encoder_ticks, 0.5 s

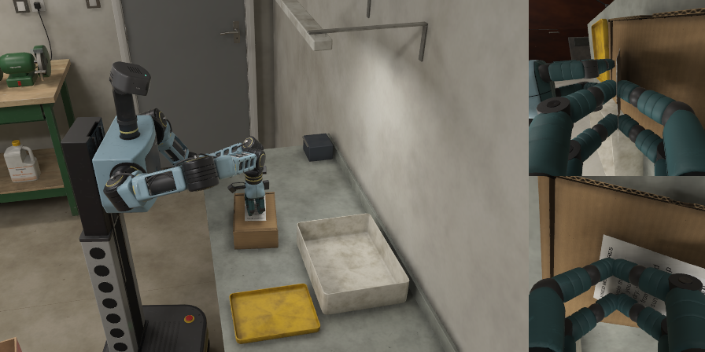R joints 114 18 -119 94 -67 69 142, 465 -45 106, -1 -1 -100, -23 97 -1, 0, tips 19 -7 126, 19 2 124, -19 4 125, -19 -5 125. L joints 19 17 -12 105 -96 85 123, 462 36 129, 3 -93 -37, 0 37 -93, 0, tips 19 6 130, 19 -6 130, -19 -4 131, -19 7 130. Torso joints 700. Base. Camera 522 -1576 1222, -1 85 -53, 100 0 -2
3350,2251,691,3117,1290,2835,3664,0,19,-7,126,19,2,124,-19,4,125,-19,-5,125,2266,2243,1916,3237,959,3017,3449,0,19,6,130,19,-6,130,-19,-4,131,-19,7,130,700,0,0,2048

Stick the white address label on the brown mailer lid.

3325,2238,679,3111,1271,2808,3673,0,19,1,123,19,-9,117,-19,-9,118,-19,8,118,2258,2245,1916,3225,961,3013,3429,0,19,-2,126,19,7,123,-19,11,122,-19,-7,123,700,0,0,2048
